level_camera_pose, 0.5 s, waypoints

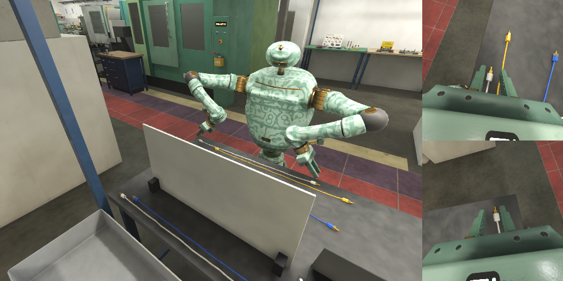R -74 633 1136, -53 76 37, 57 1 82, 31. L 484 632 742, 53 76 -37, -57 1 -82, 31. Base. Camera 701, -1 52 86, 100 1 0
R481658534447576537557501582031 L621658436553576463443501418031 B500500500

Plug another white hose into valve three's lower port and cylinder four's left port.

R482672535 L621671436553576463442500418031
